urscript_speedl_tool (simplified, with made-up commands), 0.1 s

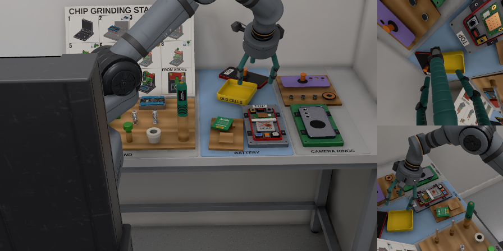R 192 676 1301, -1 89 45, 2 45 -89, 94. Base. Camera 1568, -1 55 83, 100 2 0

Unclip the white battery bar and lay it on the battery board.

speedl(in_tool([0.025, 0.218, -0.079, -0.54, 0.05, 0.06]), a=5)
rq_move(67)
set_base([0.000, 0.000, 0.00])
